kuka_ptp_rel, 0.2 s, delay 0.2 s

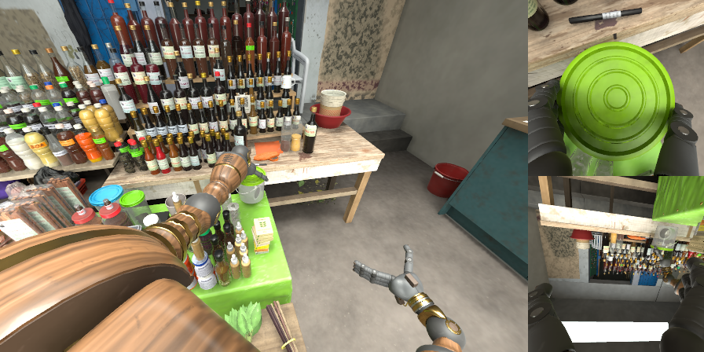R joints 13 1 70 93 -49 163, 674 -70 159, 66 75 -5, -75 64 -18, 126, tips 0 -97 129, 23 97 132, 0 96 133, -23 97 132. L joints 51 26 37 16 -62 89, 763 563 173, 45 18 -87, 34 -94 -1, 126, tips 0 86 139, 23 -82 142, 0 -84 141, -23 -78 143. Torso joints 668. Camera 123 48 805, 66 44 -61, 56 -83 0

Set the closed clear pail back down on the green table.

R: PTP_REL {A1 0.02, A2 -0.02, A3 -0.07, A4 -0.01, A5 0.04, A6 -0.02}
L: PTP_REL {A1 -0.01, A2 -0.08, A3 -0.87, A4 0.07, A5 0.82, A6 -0.24}
L: SET_index({index_x 0.0, index_y 1.2, index_z 0.6})
